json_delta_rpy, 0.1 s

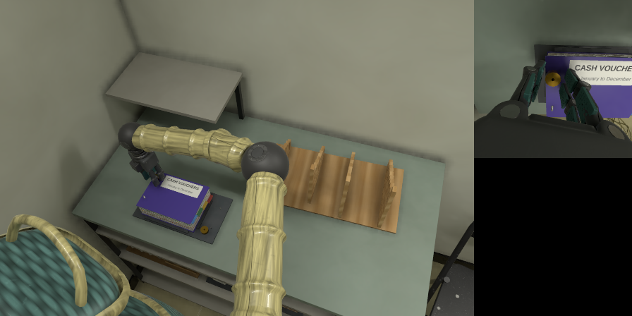R 622 389 104, 1 0 -100, -26 -97 0, 38. Base. Camera 91 -293 1213, 51 31 -80, 39 -92 -11

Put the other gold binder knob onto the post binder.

{"arm": {"position": {"x": -1.3, "y": -3.3, "z": 14.0}, "rotation": {"roll": 0.0, "pitch": 0.0, "yaw": 1.0}}}
